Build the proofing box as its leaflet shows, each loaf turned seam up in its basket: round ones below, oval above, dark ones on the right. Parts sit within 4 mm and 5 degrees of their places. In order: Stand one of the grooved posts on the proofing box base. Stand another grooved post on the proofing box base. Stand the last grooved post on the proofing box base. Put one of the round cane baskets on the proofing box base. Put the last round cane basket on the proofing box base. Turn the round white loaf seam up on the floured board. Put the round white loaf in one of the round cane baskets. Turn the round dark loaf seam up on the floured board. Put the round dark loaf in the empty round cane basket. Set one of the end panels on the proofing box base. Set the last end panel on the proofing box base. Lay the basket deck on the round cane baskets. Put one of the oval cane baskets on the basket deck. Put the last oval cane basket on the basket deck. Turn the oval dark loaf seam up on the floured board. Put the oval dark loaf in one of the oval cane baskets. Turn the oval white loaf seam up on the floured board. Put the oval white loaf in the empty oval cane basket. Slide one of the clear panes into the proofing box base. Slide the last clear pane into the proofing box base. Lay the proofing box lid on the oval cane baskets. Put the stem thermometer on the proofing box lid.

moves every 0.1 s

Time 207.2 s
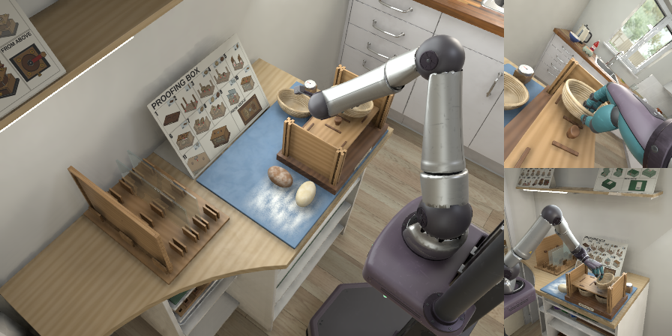C555 R570771503523595521557469576000t515539624i524554625m506554626r490542556l478541551e599665441

R500514501
R501509500
Rt500515494i498491496m500491495r500501500
hold
hold
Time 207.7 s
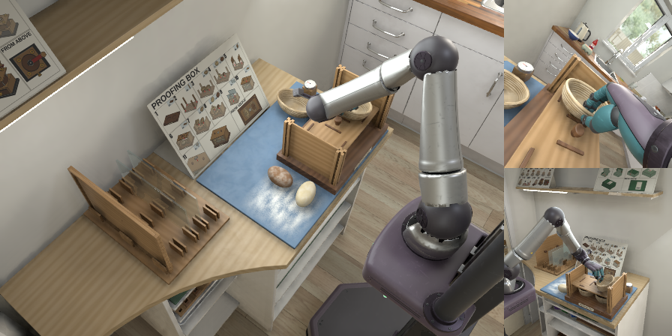C555 R570774503523595521558469575000t515538624i523553625m506554625r490543556l478541551e597667444

hold
Rt501511496i499494498m500493497
Rt500504499i500498499m500498499
Rt500499500i500501500m500501500
Rt500497500i500503500m500503500
Rt500495500i500505500m500505500
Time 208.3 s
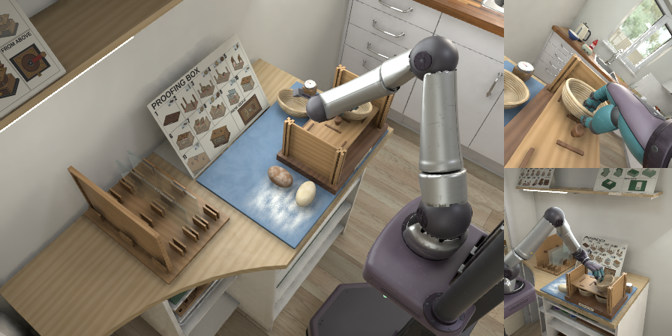C555 R570774503523595521558469575005t515536624i524556625m507556626r490543556l478541551e597667444

Rt500491500i500510500m500511499r500499502l500499504
Rt500494500i500508500m499508499r500498506l500499503
Rm500505500r500499504l501498506
Rl501500503
Rr500500502l500500503
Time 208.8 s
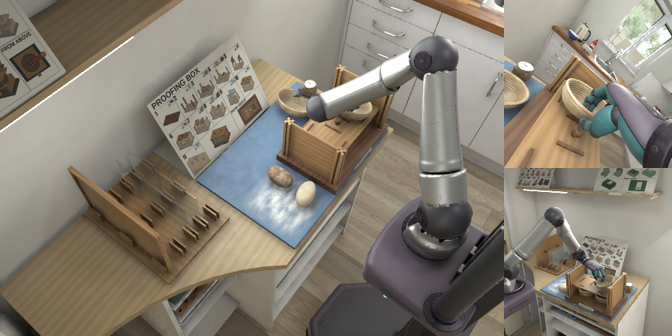C555 R570774503523595521558469575019t515530624i524564625m507565625r490541561l478540556e597667444

R500498499t500498501m500499500l500500502
R499492498r500500502
R497485496t500498501r500500502
R495477494r500500502l501500501
R494472493t500501500r500500502
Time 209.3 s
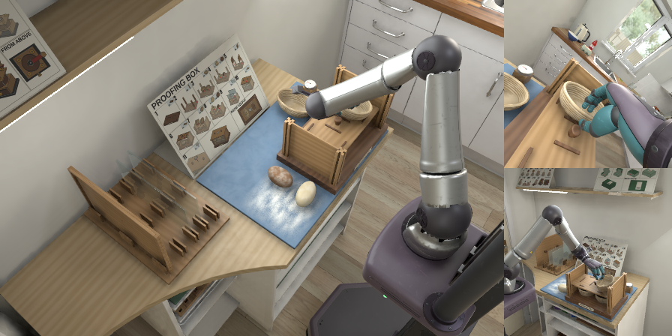C555 R569769502523595521558469575021t515528625i524565625m507564625r490541564l479540559e597665442

R494473493
R495478494r500499501l500500501
R497486496r500499501
R499493498
hold
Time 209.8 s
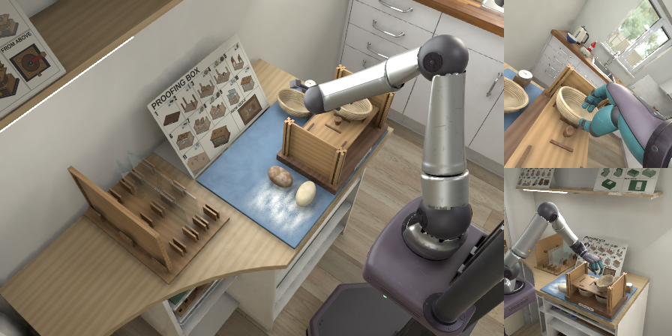C555 R567762501523595521558469575020t515529625i524565625m507564625r490540566l478539560e598661437

hold
hold
R492499505500501501500t500499500m500501500
R483499511500501502500
R469501520499500503500e488517518
R459504526499500504500e484524523
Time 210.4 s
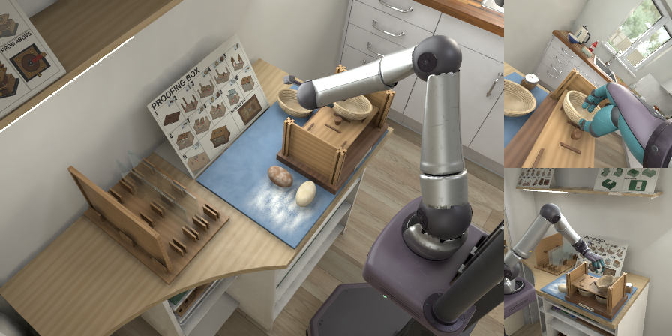C555 R560762505521596520559471575021t515528625i524565625m507565625r490540566l478539560e596663439

R453511529498500505500
R451520531498500505500
R453529531498499505500
R455536531499499504500
R459541531499499503500
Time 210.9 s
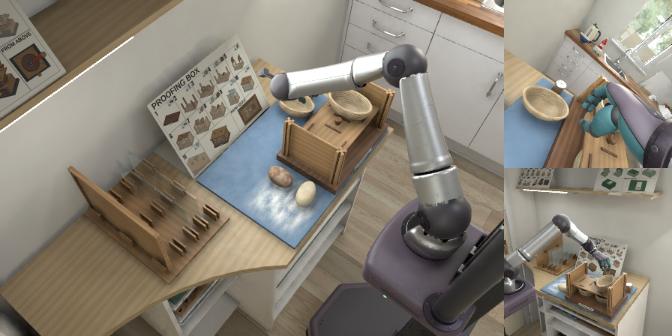C555 R540772517516597517561477576021t515528625i524565625m507565625r490540566l478539560e585678450

R462544531499499503500
R468545529
R474543526500498502500
R483536520
R491528513
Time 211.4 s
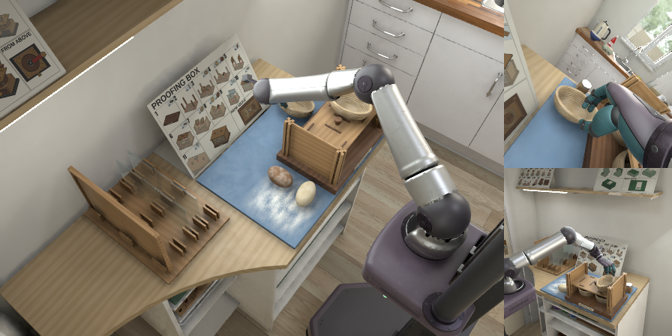C555 R528790528513598516560479577021t515528625i524565625m507565625r490540566l478539560e573699457

R496517506
hold
hold
R501500500
hold
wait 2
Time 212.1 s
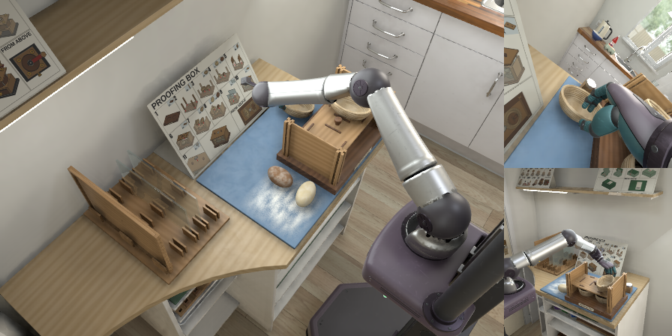C555 R527793529513598516560479577021t515528625i524565625m507565625r490540566l478539560e571703458

R503509500500501500500
R504519501500502500500
R504525502
R504524503500502500500
R503516502
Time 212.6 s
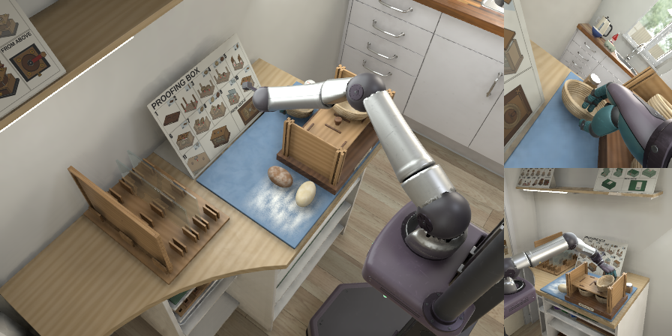C555 R528801530513598516561479576021t515528625i524565625m507565625r490540566l478539560e570708458

R502508501
hold
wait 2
Rt500506500i500496500m500495500
hold
Rt500506500i500496500m500495500
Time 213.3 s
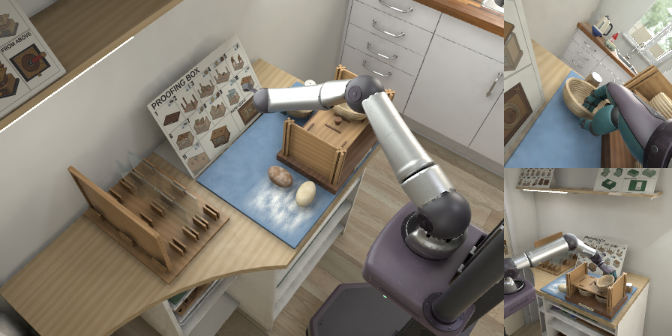C555 R529802530513598516562479576014t515532625i524562625m507561625r490540566l478539560e570710459

Rt500506500i500496500m500495500
Rt500506500i500496500m500495500
Rt500506500i500496500m500495500
Rt500506499i500496500m500494500
Rt500501499i500495500m500499499
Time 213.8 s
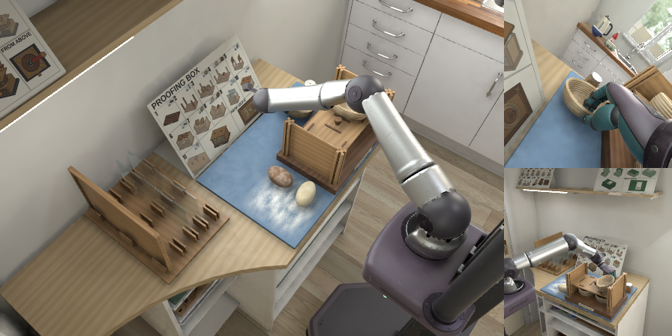C555 R529802530513598516562479576003t515539625i524557625m507556626r490540566l478539560e570710459

Rt500506498i500499499m499497498
Rt501513496i499497498m499495497r500500498l501500498
Rt502519493i498495497m499492496r500500497
Rt502520493i498492498m499491496l501500497
Ri498492497m499490495r500500497
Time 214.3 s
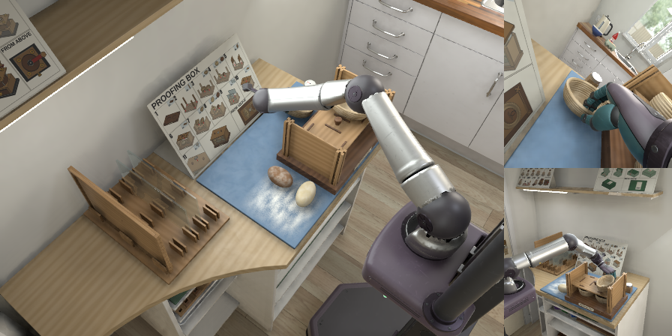C555 R528802530513598516562479576001t515540624i524556625m506556626r490540564l479540558e570710459

Rt502518493r500500497l500500498
R501497499l500500498
R501488498501499500500r500500497l500500498
R500477497502497500500
R498462491507490499500r500501497l500501498
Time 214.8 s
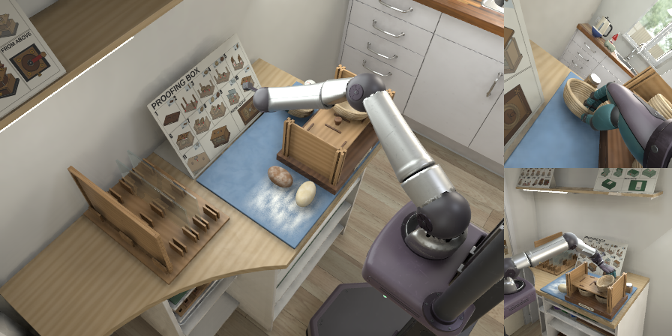C555 R529800530513598516561479576000t515541625i523556625m506556626r490540560l479540555e571707458

R497451485511482498500
R497445480515475497500
R499445477516471497500i499491497r500501498l500501498
R502452476517469496500
R505458476517469496500e523451476
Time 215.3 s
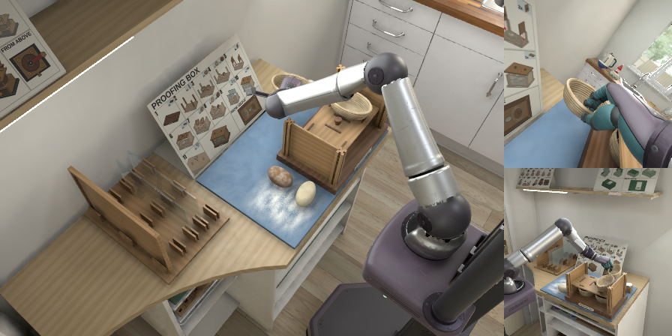C555 R527778524507592539533461586000t515541625i524556625m506556626r490541556l478541552e577683451

R509466477517468496500t501517493r500502499
R513472478516468497500
R517478479515467496500
R520483479515467496500
R523487480514467496500
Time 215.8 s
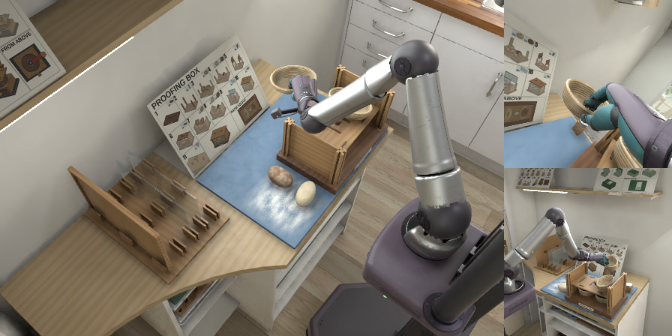C555 R532766517489580559491440580000t515541624i524556625m506556626r490543556l478541551e588669443

R524490481514466496500e542492501
R525491483513465496500
R524491484512465496500
R523490485510465495500
R522490487509464494500
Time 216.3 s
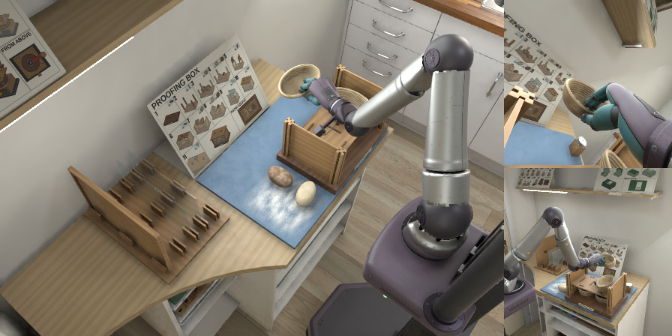C555 R540762511467571562457430557000t515541624i524556625m506556626r490543556l478541551e606666443

R521489489508464493500
R520488491507464493500
R519487493505464492500
R518486494503464490500
R516485495502465489500
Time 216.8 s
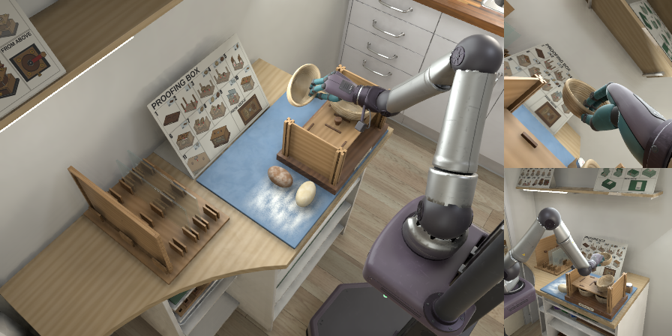C555 R546758506446570546430432521000t515541624i524556625m506556626r490543556l478541551e618664440

R515486496501465488500
R513488496500465488500
R513491496499465487500
R513495494499465487500
R513499493499465486500
